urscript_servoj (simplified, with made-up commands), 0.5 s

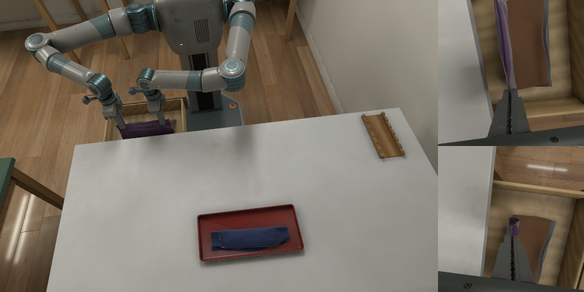R joints 98 74 -103 130 -96 82 -34, 457 -390 890, 7 0 -100, -100 2 -7, 3. L joints 89 -9 -93 95 85 -88 13, 460 -199 890, 7 0 -100, -100 1 -7, 3. Torso joints 657. Base. Camera 1255 46 1934, -51 1 -86, 11 99 -6
right: servoj([1.7023, 1.2963, -1.7955, 2.2602, -1.6677, 1.4326, -0.5863])
right: rq_move(249)
left: servoj([1.5586, -0.1607, -1.6191, 1.6546, 1.4821, -1.5363, 0.2331])
left: rq_move(249)
set_torso([0.657])
set_base([0.000, 0.000, 0.0000])

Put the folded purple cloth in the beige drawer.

right: servoj([1.6402, 1.3349, -1.8210, 2.3231, -1.7699, 1.3689, -0.5472])
right: rq_move(255)
left: servoj([1.5261, -0.1754, -1.6683, 1.7072, 1.4163, -1.5192, 0.3082])
left: rq_move(255)
set_base([0.000, 0.000, 0.0003])
